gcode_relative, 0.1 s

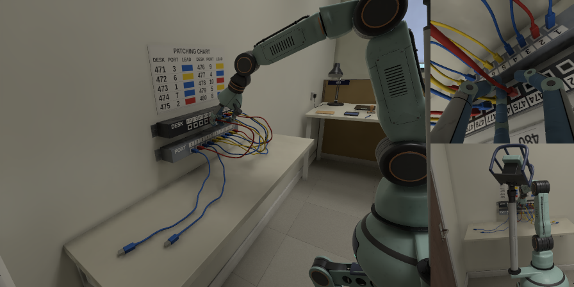R 543 38 205, 53 -3 -85, 78 40 48, 15, tips 0 -10 147, 26 15 147, -6 2 146. Base. Camera 43 728 413, 57 -75 -33, -80 -59 -6

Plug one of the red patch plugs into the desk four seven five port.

G91 G1 X-6.4 Y-3.4 Z3.0 A0.0 B0.0 C0.0 S29.9
